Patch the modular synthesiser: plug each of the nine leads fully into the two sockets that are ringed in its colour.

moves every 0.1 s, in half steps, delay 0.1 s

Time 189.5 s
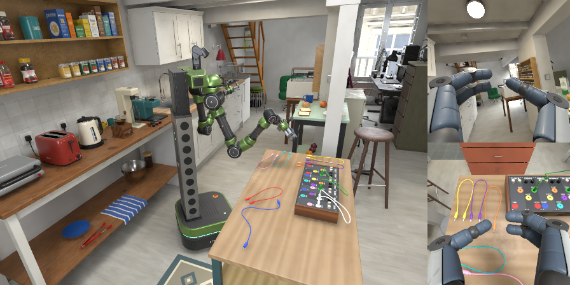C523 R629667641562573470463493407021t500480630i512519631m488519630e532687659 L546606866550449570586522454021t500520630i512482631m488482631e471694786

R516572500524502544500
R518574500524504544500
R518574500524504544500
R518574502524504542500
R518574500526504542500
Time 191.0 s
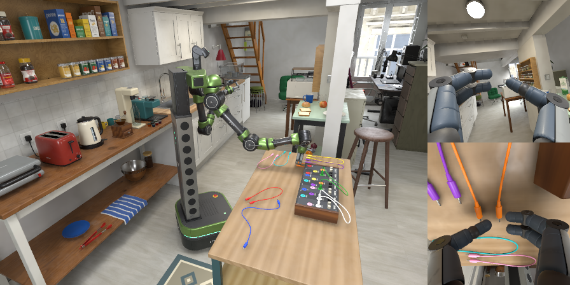C523 R637711642489599510458504409021t500480630i512519631m488519630e555671649 L546606866550449570586522454021t500520630i512482631m488482631e471694786

hold
hold
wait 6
R496496498
hold
R496496498
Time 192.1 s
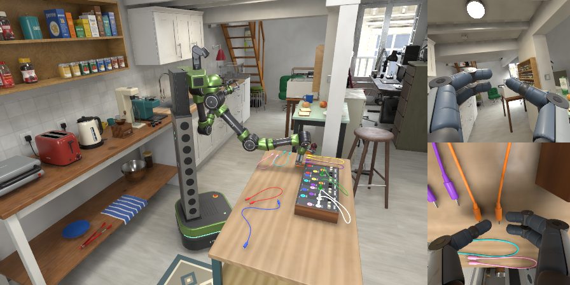C523 R637712642489599509458504409021t500480630i512519631m488519630e555672649 L546606866550449570586522454021t500520630i512482631m488482631e471694786

hold
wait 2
R500502500
R502506500500502500500
R504510500500504500500
R504512500500504500500
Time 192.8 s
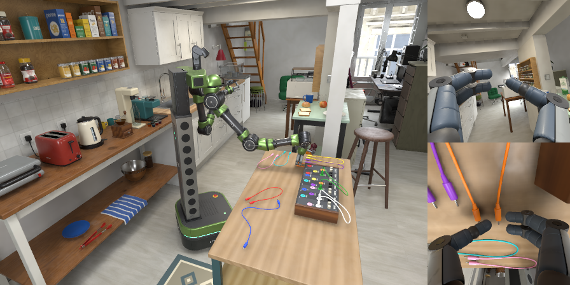C523 R637712642489599510457504410021t500480630i512519631m488519630e555671649 L546606866550449570586522454021t500520630i512482631m488482631e471694786

R502512500500504500500
R500512500500504500500
R498512500500504500500
R498514500
R498514500
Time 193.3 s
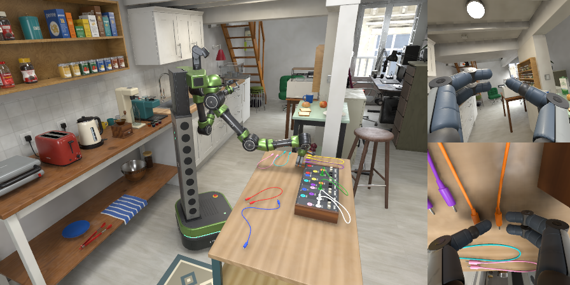C523 R638715642489599510455504411021t500480630i512519631m488519630e555672649 L546606866550449570586522454021t500520630i512482631m488482631e471694786

R498512500
R498512500
R498512500
R498512500
R498512500
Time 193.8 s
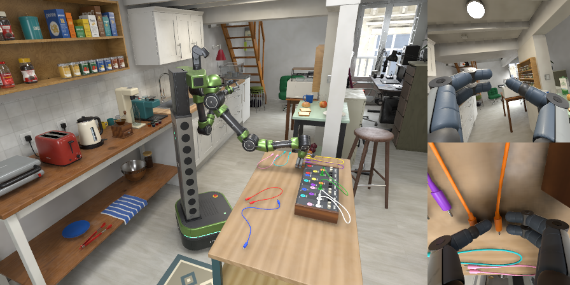C523 R638718642489599510454504411021t500480630i512518630m488519630e554672649 L546606866550449570586522454021t500520630i512482631m488482631e471694786

R498498500
hold
hold
Ri500501501
hold
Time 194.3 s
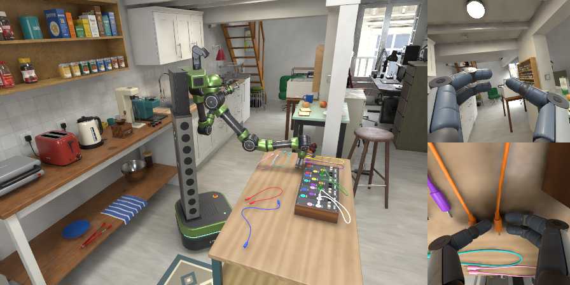C523 R638718642489599510454504411021t500480630i512518630m488519630e554672649 L546606866550449570586522454021t500520630i512482631m488482631e471694786

Ri500501502
hold
R498500500
R498504500
Ri500502501
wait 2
R500502502
R502502502
hold
Ri500502502
hold
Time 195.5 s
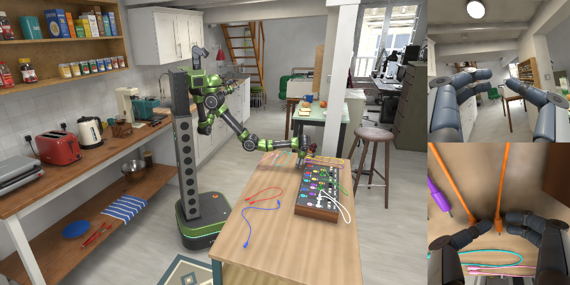C523 R638718642489599510454504411021t500480630i512518630m488519630e555672649 L546606866550449570586522454021t500520630i512482631m488482631e471694786

hold
Rt500505500i500496501m500495500
hold
Rt500505500i500495501
Rt500505500i500496501m500495501
R498502502t500505500i500496501
Rt500505500i500495500m500495500
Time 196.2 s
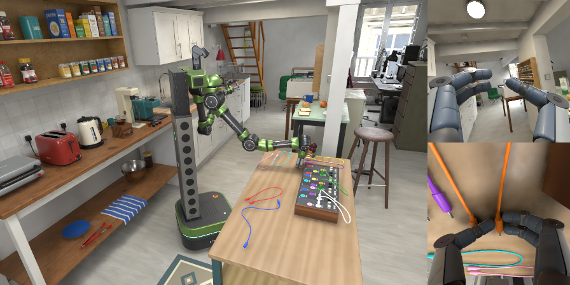C523 R638718642490599510454504411008t500487630i512513630m488513631e555672649 L546606866550449570586522454021t500520630i512482631m488482631e471694786

Rt500500499i500495500m500500499
Rt500509494i500494497m500493496
Rt500517486i500488492m500486491
Rt500523481i500484489m500481488
R498498502i500483489
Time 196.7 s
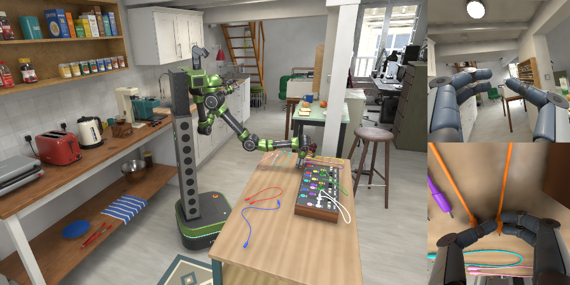C523 R638718642490599510454504411002t500492626i512511630m488511630e555672649 L546606866550449570586522454021t500520630i512482631m488482631e471694786

R498490502t500518486
R498480500
R498468500
R498460500
R498458500
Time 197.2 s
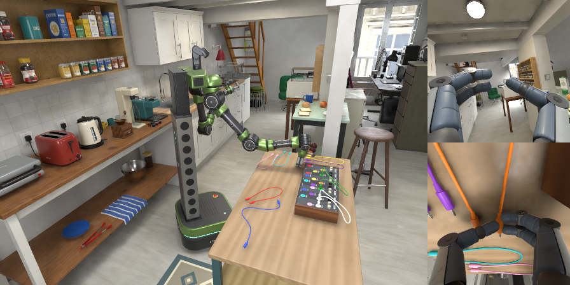C523 R638715642489599510454504411002t500492626i512511630m488511631e555671649 L546606866550449570586522454021t500520630i512482631m488482631e471694786

R498458500
R498462500
R498472500
R498482500
hold
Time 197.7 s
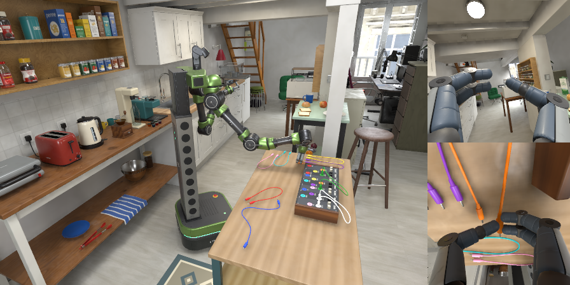C523 R638708642490599510454504411002t500492626i512511630m488511631e556670649 L546606866550449570586522454021t500520630i512482631m488482631e471694786

hold
hold
R490470502
R482440502
R472404502
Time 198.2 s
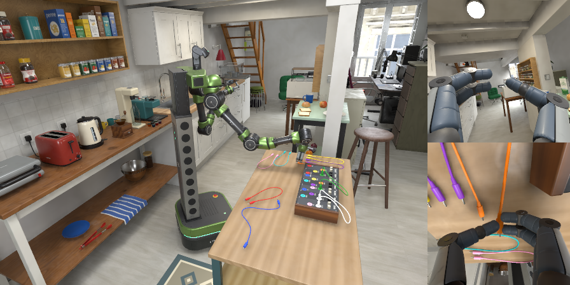C523 R637704642489599510454504411002t500492626i512511630m488511631e556671649 L546606866550449570586522454021t500520630i512482631m488482631e471694786

R466386502500500498500
R468394502496500488500
R472412502492498474500
R474430502488496464500
R474436502486494456500
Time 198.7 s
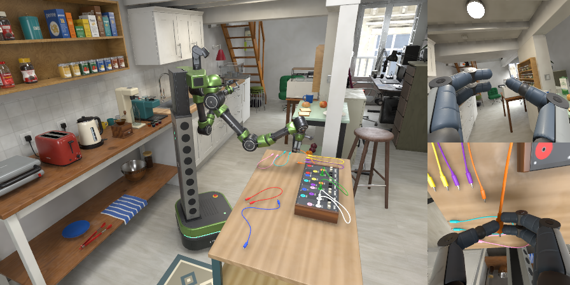C523 R632685642501600506456506411002t500492626i512511630m488511631e553673649 L546606866550449570586522454021t500520630i512482631m488482631e471694786

R474436500484492454500
R474434498484490454500
R476430496484490454500
R476426492482490454500
R474422484480492454500
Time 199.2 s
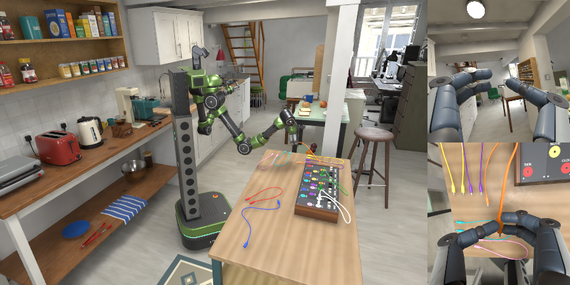C523 R628671642533594496464509407002t500492626i512511630m488511631e545679651 L546606866550449570586522454021t500520630i512482631m488482631e471694786

R474420476478494454500
R474418466478494454500
R478416454476496454500
R480414438474498456500
R482414422472500458500
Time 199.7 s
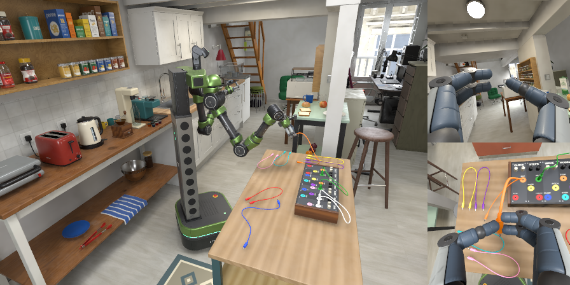C523 R625655634561577484470504405002t500492626i512511630m488511631e539682648 L546606866550449570586522454021t500520630i512482631m488482631e471694786

R484416404470502460500
R488420390470504462500
R494432380470504468500
R504450376474504476500
R520492378480500486500
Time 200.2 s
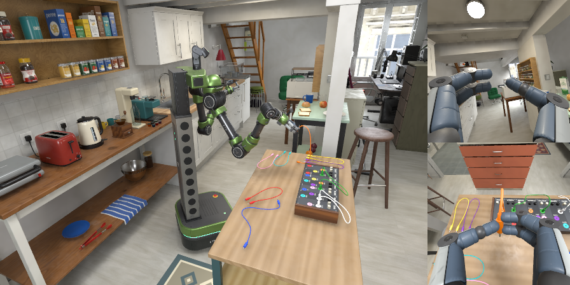C523 R623639612577555469468493406002t500492626i512511630m488511631e537680639 L546606866550449570586522454021t500520630i512482631m488482631e471694786

R536536382490498498500
R548566388496494504500
R552576390500494506500
R554576390500492506500
R556572386500494504500
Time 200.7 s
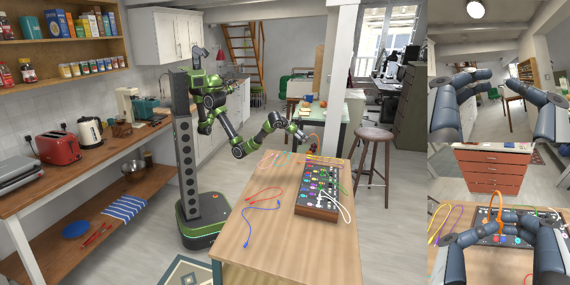C523 R633650588578555470471489405002t500492626i512511630m488511631e538676631 L546606866550449570586522454021t500520630i512482631m488482631e471694786

R556570386502492504500
R556570388502492500500
R546570404500492488500
R536572424498494472500
R520574448494494460500
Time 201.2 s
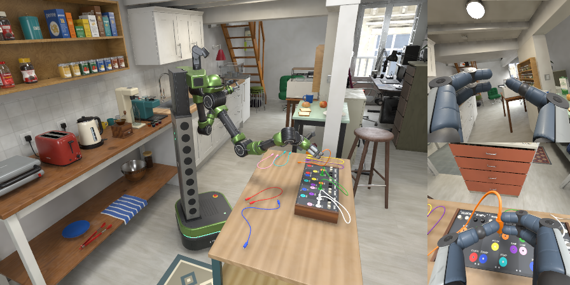C523 R644665567582552475477490403002t500492626i512511630m488511631e541669622 L546606866550449570586522454021t500520630i512482631m488482631e471694786

R508578466492496452500
R496580482490496450500
R490580492488496450500
R486580498488498452500
R486578502490500458500
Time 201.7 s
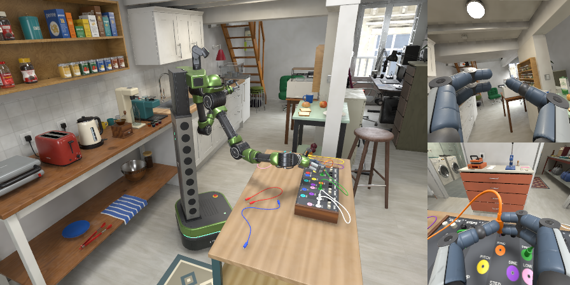C523 R645680563595521476477492403002t500492626i512511630m488511631e533675625 L546606866550449570586522454021t500520630i512482631m488482631e471694786

R488572502492500472500
R494562502
R498542502498500494500
hold
hold
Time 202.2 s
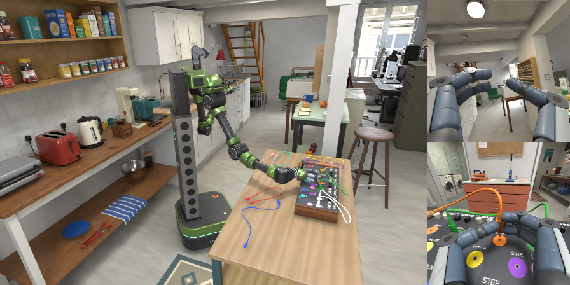C523 R644692563597508476476492403002t500492626i512511630m488511631e532676626 L546606866550449570586522454021t500520630i512482631m488482631e471694786

hold
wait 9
R500498500
R502500500498500500500
R502500500
hold
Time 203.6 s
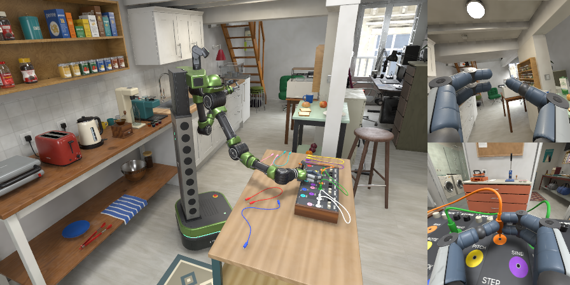C523 R644692563597508476476491403002t500492626i512511630m488511631e532676626 L546606866550449570586522454021t500520630i512482631m488482631e471694786

R500498502
hold
hold
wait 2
R496498500
R494502502502500496500
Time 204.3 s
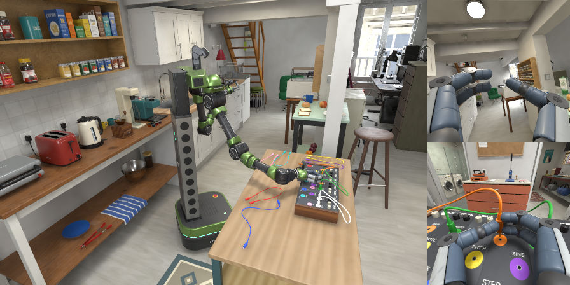C523 R645693563597508475476491403002t500492626i512511630m488511631e532676626 L546606866550449570586522454021t500520630i512482631m488482631e471694786

R492504502
R496508502
R500506500
R504506500
R504506500
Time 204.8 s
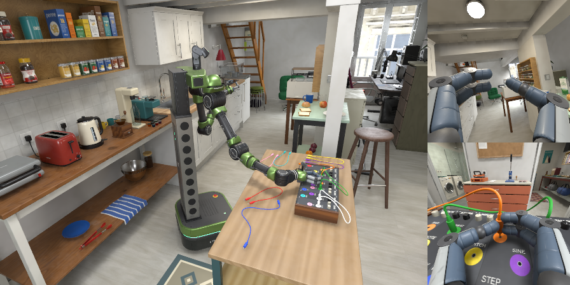C523 R645694563597506476476492403002t500492626i512511630m488511631e533675625 L546606866550449570586522454021t500520630i512482631m488482631e471694786

R500510500
R498510500
hold
hold
hold
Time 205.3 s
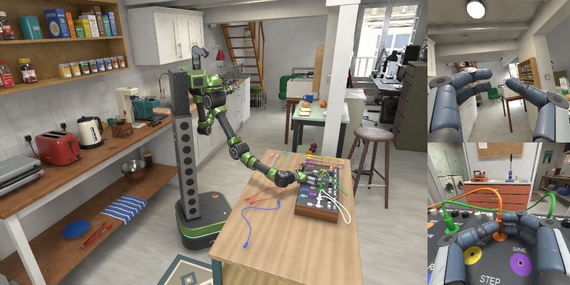C523 R645696562597506476476492403001t500492626i512511630m488511630e533675625 L546606866550449570586522454021t500520630i512482631m488482631e471694786

hold
hold
R498502502
R498506502
R496510502
